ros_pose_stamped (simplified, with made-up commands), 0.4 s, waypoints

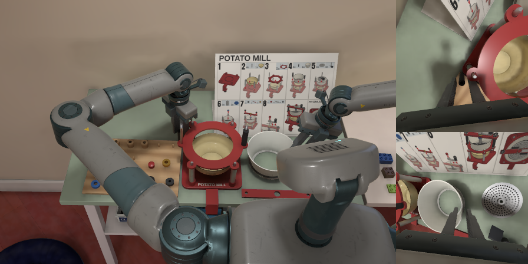R 528 -99 72, 0 32 -95, 2 -95 -32, 26. L 599 289 67, 0 0 -100, -75 -66 0, 34. Base. Camera -299 214 1131, 65 1 -76, 3 -100 1
right_pose: {position: {x: 0.5284, y: -0.0994, z: 0.0715}, orientation: {x: -0.987, y: -0.008, z: 0.000, w: 0.161}}
right_gripper: {position: 0.0257}
left_pose: {position: {x: 0.5987, y: 0.2894, z: 0.0672}, orientation: {x: 0.911, y: -0.412, z: 0.001, w: 0.001}}
left_gripper: {position: 0.0336}
base: {forward: 0.0000, left: 0.0000, turn_left: 0.000}

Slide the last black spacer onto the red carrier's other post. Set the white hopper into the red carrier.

right_pose: {position: {x: 0.5279, y: -0.0996, z: 0.0713}, orientation: {x: -0.987, y: -0.007, z: 0.001, w: 0.161}}
right_gripper: {position: 0.0060}
left_pose: {position: {x: 0.5983, y: 0.2892, z: 0.0669}, orientation: {x: 0.911, y: -0.412, z: 0.002, w: 0.001}}
left_gripper: {position: 0.0129}
base: {forward: 0.0002, left: 0.0000, turn_left: 0.001}
